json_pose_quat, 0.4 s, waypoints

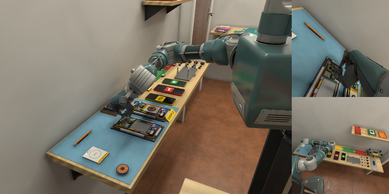R 493 -118 845, -7 -17 -98, 92 -38 0, 1, tips 18 36 106, 18 59 108, 7 45 66, -10 41 59, -21 41 53. Base. Camera 324 590 1325, 9 -87 -48, -99 -11 0
{"arm": {"position": [0.493, -0.118, 0.845], "rotation": [0.049, 0.828, 0.553, -0.077], "gripper": 0.001, "thumb": [0.018, 0.036, 0.106], "index": [0.018, 0.059, 0.108], "middle": [0.007, 0.045, 0.066], "ring": [-0.010, 0.041, 0.059], "little": [-0.021, 0.041, 0.053]}, "base": [0.000, 0.000, 0.000]}

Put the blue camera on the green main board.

{"arm": {"position": [0.493, -0.121, 0.840], "rotation": [0.048, 0.828, 0.554, -0.076], "gripper": 0.000, "thumb": [0.018, 0.039, 0.105], "index": [0.018, 0.057, 0.107]}, "base": [0.000, 0.001, 0.006]}
